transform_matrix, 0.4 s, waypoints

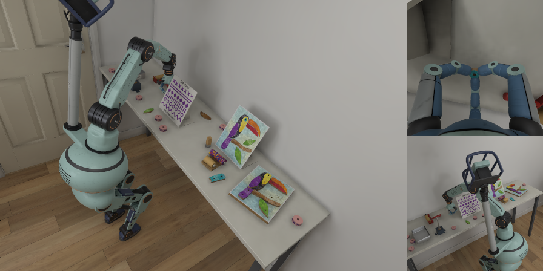R 520 163 36, 1 -9 -100, 45 89 -8, 14, tips 0 -16 133, 12 7 132, -13 8 132. Base. Camera -535 -973 981, 62 46 -63, 68 -72 15
matrix: -0.893 0.449 0.013 0.520 0.446 0.890 -0.094 0.163 -0.054 -0.078 -0.995 0.036; gripper: 0.014; thumb: 0.000 -0.016 0.133; index: 0.012 0.007 0.132; middle: -0.013 0.008 0.132
base: 0.000 0.000 0.000

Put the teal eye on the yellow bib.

matrix: -0.877 0.461 0.137 0.491 0.458 0.887 -0.052 0.190 -0.145 0.017 -0.989 0.085; gripper: 0.000; thumb: 0.000 -0.013 0.131; index: 0.009 0.006 0.130; middle: -0.010 0.006 0.130
